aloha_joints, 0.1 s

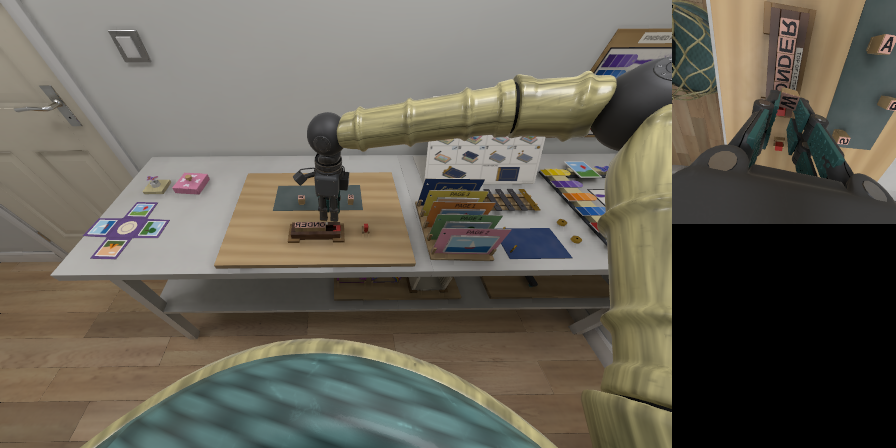R joints 109 13 74 107 -76 -74 -6, 599 161 108, 1 0 -100, 99 11 1, 21. Torso joints 555. Camera 127 20 601, 65 17 -74, 25 -97 0
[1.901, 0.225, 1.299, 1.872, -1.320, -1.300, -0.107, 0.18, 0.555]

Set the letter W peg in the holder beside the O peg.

[1.886, 0.258, 1.298, 1.899, -1.340, -1.307, -0.259, 0.00, 0.554]
